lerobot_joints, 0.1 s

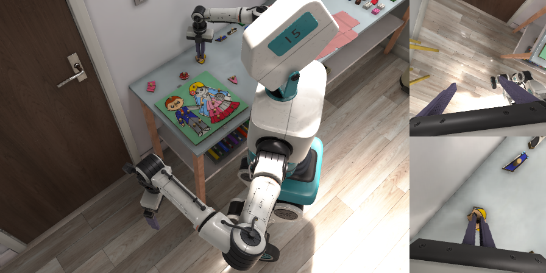R joints 73 60 -82 60 -94 80 -94, 509 -522 23, 0 0 -100, -100 -7 0, 10. L joints -3 112 16 113 115 -92 27, 349 404 267, 0 0 -100, 0 -100 0, 128. Torso joints 309. Base. Camera 84 754 1304, 17 -52 -84, -96 -28 -2
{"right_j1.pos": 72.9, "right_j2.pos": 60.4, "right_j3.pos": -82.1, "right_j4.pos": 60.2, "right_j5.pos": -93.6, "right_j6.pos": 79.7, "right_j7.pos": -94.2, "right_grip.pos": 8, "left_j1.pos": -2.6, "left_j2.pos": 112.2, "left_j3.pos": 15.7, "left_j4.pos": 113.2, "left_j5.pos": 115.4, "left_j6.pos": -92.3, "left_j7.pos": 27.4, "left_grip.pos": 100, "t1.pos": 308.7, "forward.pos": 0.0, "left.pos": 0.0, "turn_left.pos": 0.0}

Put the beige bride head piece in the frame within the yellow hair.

{"right_j1.pos": 73.2, "right_j2.pos": 60.5, "right_j3.pos": -82.0, "right_j4.pos": 60.5, "right_j5.pos": -93.6, "right_j6.pos": 80.0, "right_j7.pos": -94.1, "right_grip.pos": 0, "left_j1.pos": -2.6, "left_j2.pos": 112.2, "left_j3.pos": 15.7, "left_j4.pos": 113.2, "left_j5.pos": 115.4, "left_j6.pos": -92.3, "left_j7.pos": 27.4, "left_grip.pos": 100, "t1.pos": 308.7, "forward.pos": 0.0, "left.pos": 0.0, "turn_left.pos": 0.0}
